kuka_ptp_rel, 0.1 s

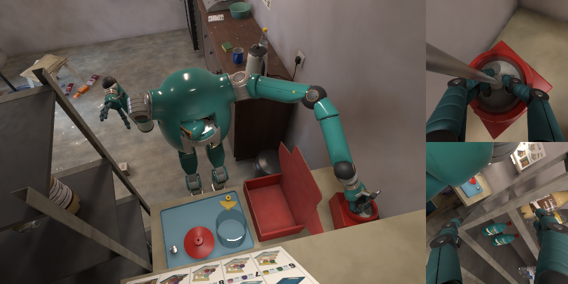R joints -13 5 144 138 147 -115 10, 1 -375 301, 97 5 -23, 22 -47 86, 126, tips 0 -75 146, 12 74 147, -12 74 147. L joints 105 70 -123 65 -95 43 -37, 643 561 145, 43 42 -80, 47 -86 -20, 16, tips 0 17 146, 12 -12 145, -12 -19 148. Torso joints 471. Base. Camera 849 -73 1132, -58 11 -81, 26 97 -6

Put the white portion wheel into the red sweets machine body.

L: PTP_REL {A1 0.89, A2 0.61, A3 -0.18, A4 1.34, A5 -0.61, A6 0.59, A7 0.69}
L: GRIP(22.0)
L: SET_thumb({thumb_x 0.0, thumb_y 2.5, thumb_z 0.2})
L: SET_index({index_x 0.0, index_y -1.0, index_z 1.0})
L: SET_middle({middle_x 0.0, middle_y -1.5, middle_z 0.3})
